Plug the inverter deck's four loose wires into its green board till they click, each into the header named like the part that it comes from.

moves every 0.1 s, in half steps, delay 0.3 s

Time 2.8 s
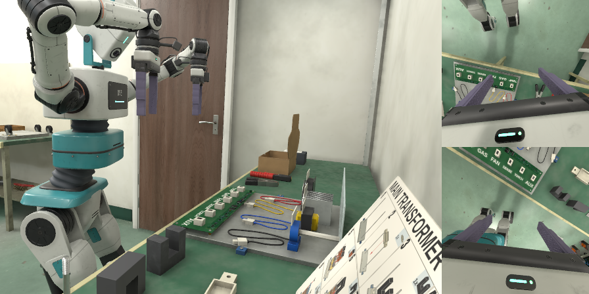C508 R445510481500600500500500400128e409455416 L475512563500600500500500600128e440459628

hold
B500500497
B500500491
B501500482
B501500472
L501500498 B501500463
R499500498 B501500455
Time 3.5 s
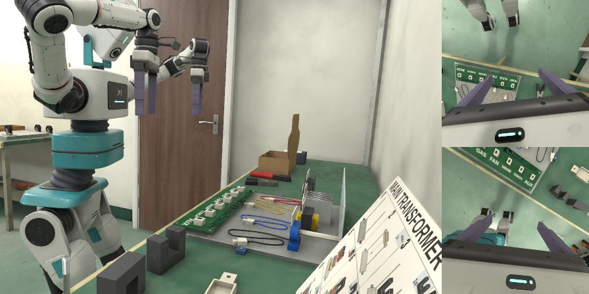C508 R443510479500600500497500400128e406455415 L476512560500600500503500600128e443459626

B501500447
L501500498 B501500441
B502500435
B502500430
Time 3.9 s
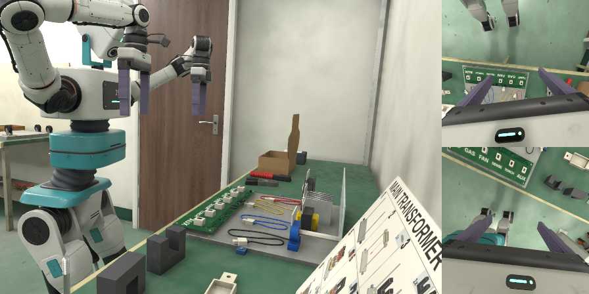C508 R435510469500600500484500401128e390456411 L479512545500600500517500599128e455459615

B502500426
R498500499 B502500423
L498500499 B502500421
B502499420
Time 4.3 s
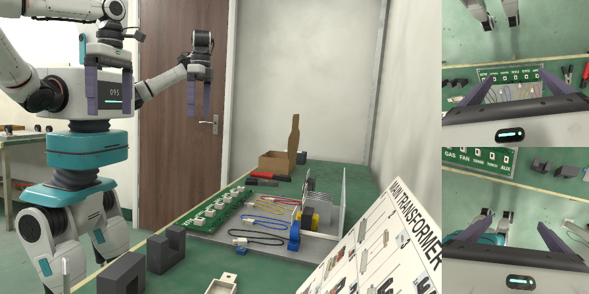C508 R421510456500600500463500407128e364456409 L480512521500600500537500593128e471459595

B502499420
B502500422
B502500424
B501500428
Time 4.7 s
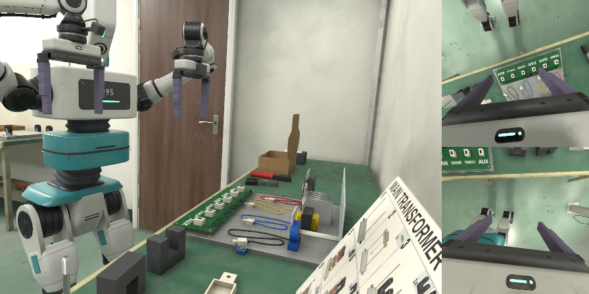C508 R401510446500600500442500419128e334456414 L474512494500600500559500581128e483459568

B501500433
R500500500 B502500438
B502500444
B501500452
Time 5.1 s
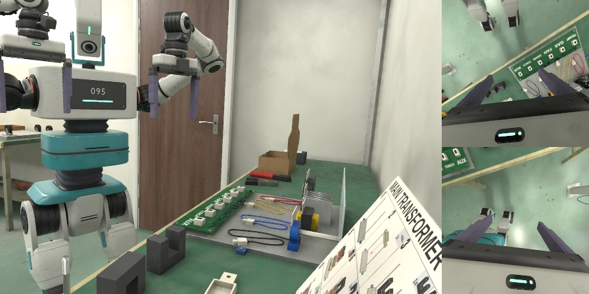C508 R378510441500600500423500436128e309456425 L461512470500600500577500564128e488459542

B501500460
B501500468
R502500501 L502500501 B500500477
B500500486
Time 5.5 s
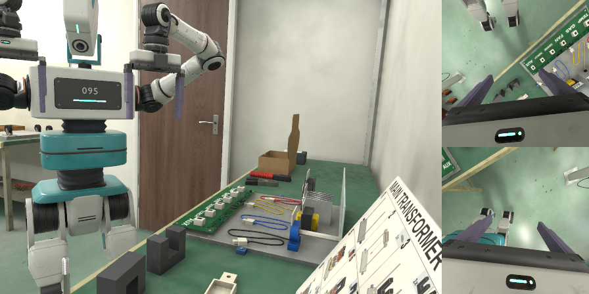C508 R367510440500600500416500446128e293456435 L453512458500600500584500554128e488459523

R502500501 L501500502 B501500496
B507500509
B517500523
L505502497 B528501537
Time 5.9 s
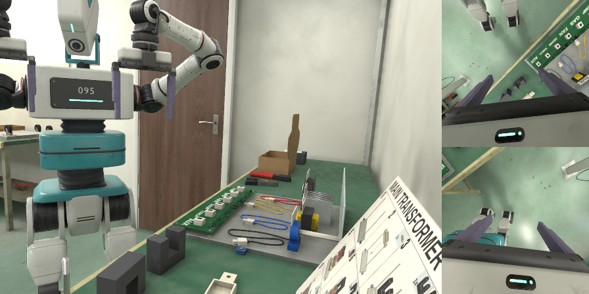C508 R363510440500600500413500450128e289456438 L449512455500600500587500550128e488459518

R505502497 L505502497 B537502550
R504500499 B544502560
B549503566
R502500499 L502500501 B552503570
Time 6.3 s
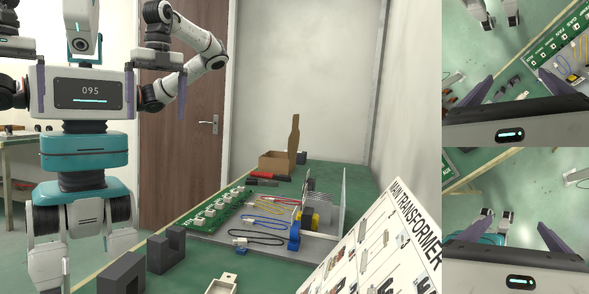C508 R379510430500600500419500441128e305456421 L463512454500600500581500559128e495459521

B552503570
B549503567
B544503560
B536502550
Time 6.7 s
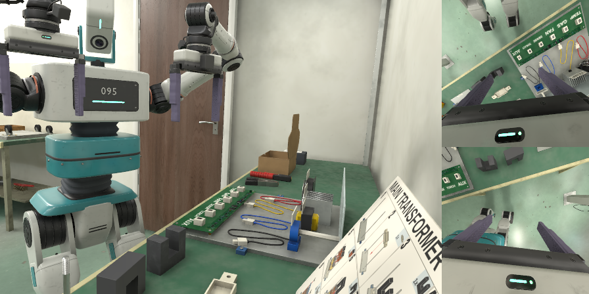C508 R414510416500600500433500426128e344455391 L491512457500600500567500574128e508459529

B527501538
R496500501 B517501524
L496498499 B507501510
R494498500
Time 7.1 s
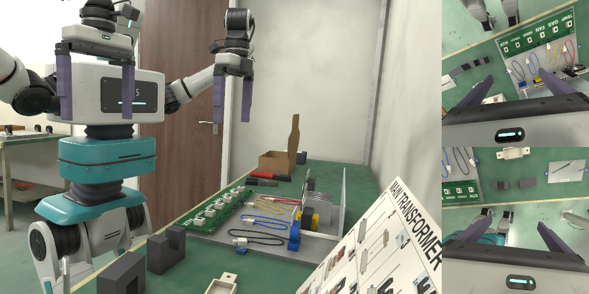C508 R441510410499600500446500416128e376455375 L511512463500600500554500584128e516459537

hold
L498500499
hold
hold
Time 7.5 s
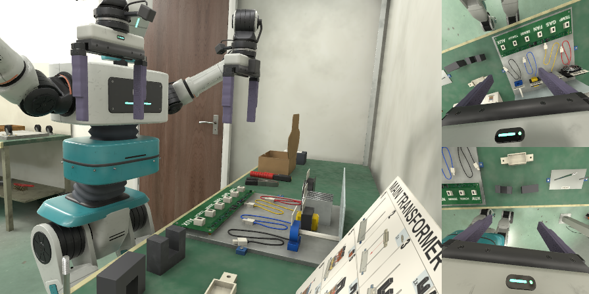C508 R443510410500600500447500415128e379456373 L513512464500600500553500585128e517459538

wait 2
L501502498
L504504495498500499500
L508506488494498498500
L511508482490498497500
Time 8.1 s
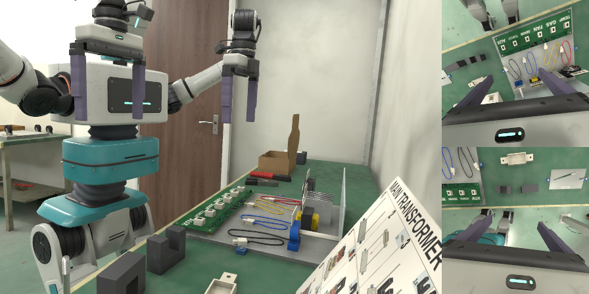C508 R444510410500600500447500415128e379456373 L513512464500600500553500585128e517459538

L515512475488496499500e503504505
L519516470486496498500e503504505
L522516465483496495500e503506505
L526518459481496495500e504510507
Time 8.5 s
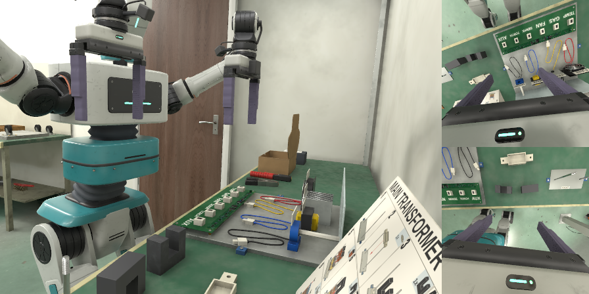C508 R444510410500600500447500415128e379456373 L515514461501600495552504585128e518460538

L529518454478496496500e506510508
L534518449474496495500e508512508
L536518445473496493500e508514510
L536516443471496492500e507514512
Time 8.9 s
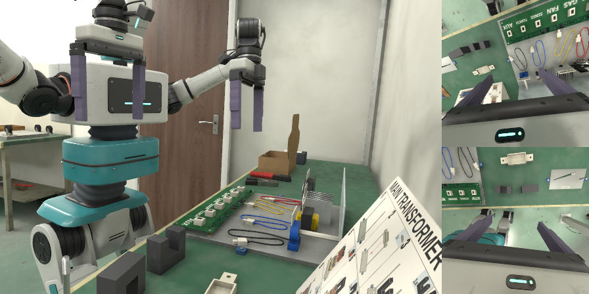C508 R444510410500600500447500415128e379456373 L520518452504598482549514586128e519462539

L539514442467498491500e507516514
L540510443465498491500e508518515
L540506443465500491500e508518515
L539500442463502490500e507516514
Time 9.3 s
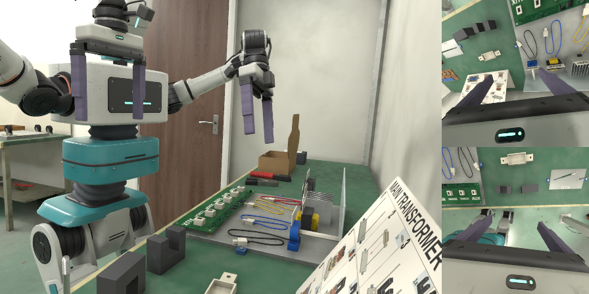C508 R444510410500600500447500415128e379456373 L529522438511591459548532582128e520465541

L536498445461504490500e506518516
L529492448461506490500e508522517
L521488452459508491500e508524517
L513486458459510491500e507524519
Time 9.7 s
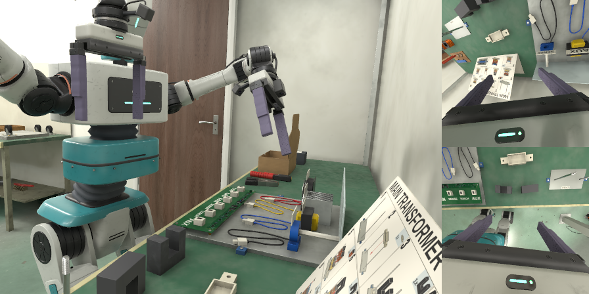C508 R444510410500600500447500415128e379456373 L537522427515578439551547572128e522469544

L506480464459512491500e505520518
L495476472457516490500e505520518
L484474481457520490500e505524520
L474470489458522488500e504522516
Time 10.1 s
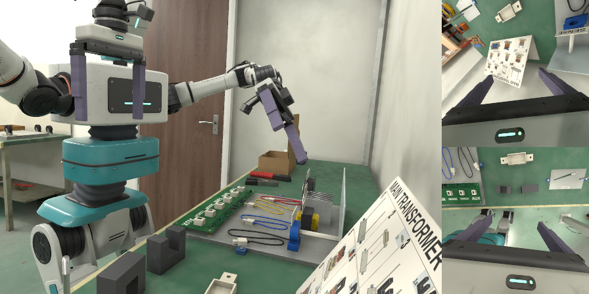C508 R444510410500600500447500415128e379456373 L541520417515554417559562552128e524474547

L462462494459524485500e505524514
L449456503458530480500e503518511
L435454511457538474500e502514507
L421454518460544462500e502510499
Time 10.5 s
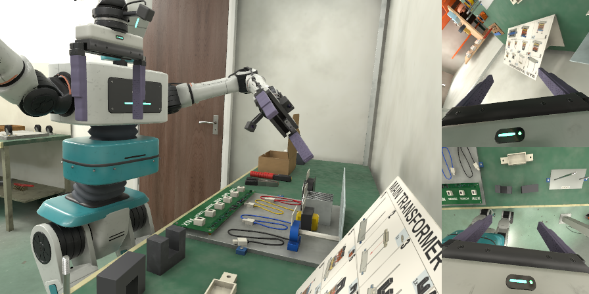C508 R444510410500600500447500415128e379456373 L535513413503521402572567516128e525479551

L406460524462548450500e503504490
L398474530466552441500e503500482
L402494533472552434500e502496478
L411516536479552434500e501492473
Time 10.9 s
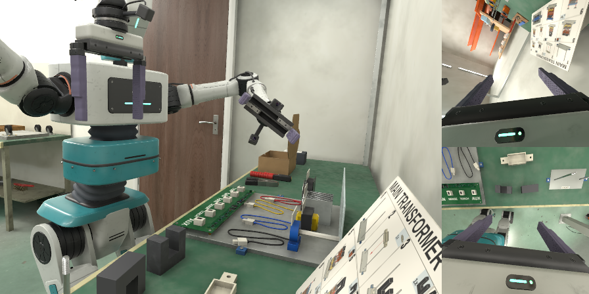C508 R444510410500600500447500415128e379456373 L518503417472494404586542472128e525481551

L424534542483552433500e500488471
L440550546487550434500e500490471
L457562551492548438500e499490473
L475572555497548441500e497488472
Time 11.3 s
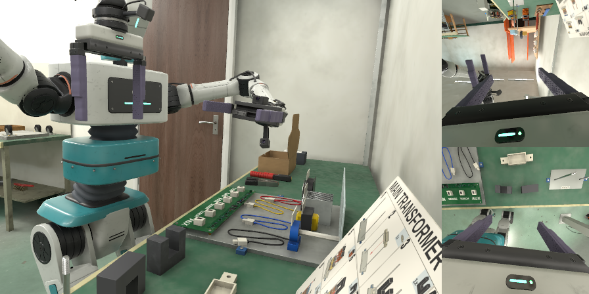C508 R444510410500600500447500415128e379456373 L501505424439500420580498439128e525479546

L491576558501546444500e497488472
L507576560504544447500e497488474
L521572562507542450500e497490474
L533568561510538455500e496490476
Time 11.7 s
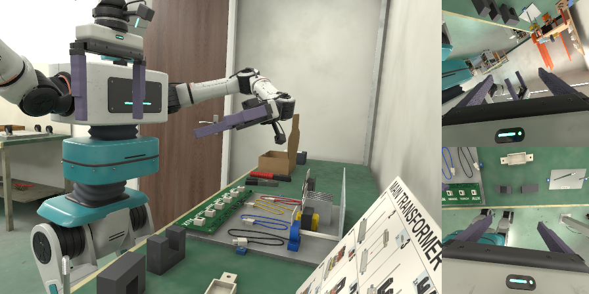C508 R444510410500600500447500415128e379456373 L493519436421529446543464417128e525477540

L544560558513536458500e496492478
L551552557515532461500e496490476
L556542554516528463500e495490480
L559532551518526465500e495492482
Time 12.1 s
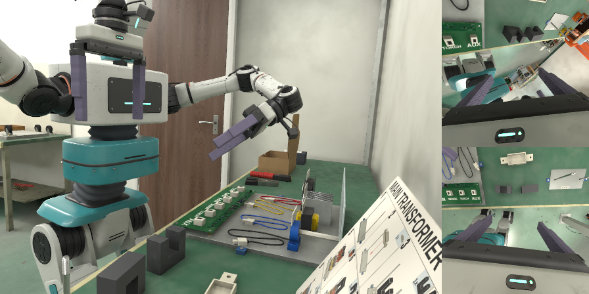C508 R444510410500600500447500415128e379456373 L498534449425560473501461408128e524475535

L556526546517522469500e496494482
L553518541515520475500e496494484
L550512536515516477500e496492482
L545508533514514479500e497494489
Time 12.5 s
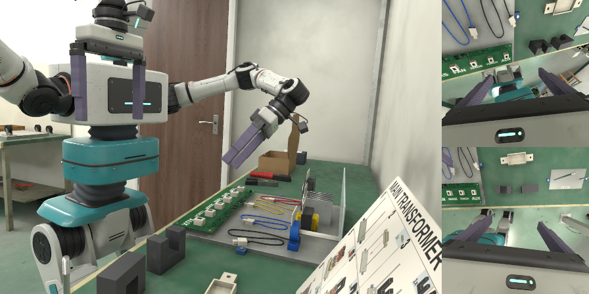C508 R444510410500600500447500415128e379456373 L511543461441580497473476407128e523474532

L538504527513510483500e498498493
L532500521510508486500
L524500517509506490500
L517500513506504493500
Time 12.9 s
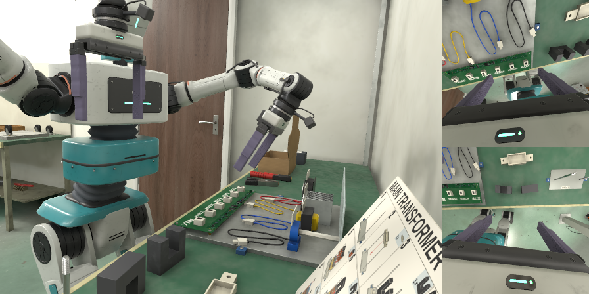C508 R444510410500600500447500415128e379456373 L521545469455589512459492409128e523473529

L511500507503504497500
hold
L500500500
hold
